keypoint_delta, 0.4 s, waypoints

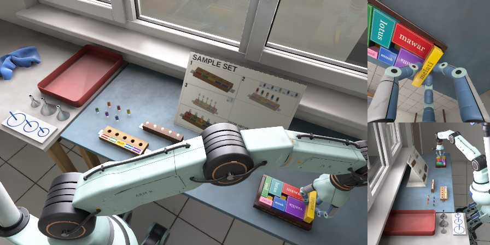R 425 763 288, -4 100 -4, 91 2 -41, 22, tips 0 -23 147, 15 9 146, -14 8 146. Base. Camera 830, 2 78 62, 100 -2 0

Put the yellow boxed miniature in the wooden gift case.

R502506495512501502484501515t500504499i500497499m500497499 B501500500
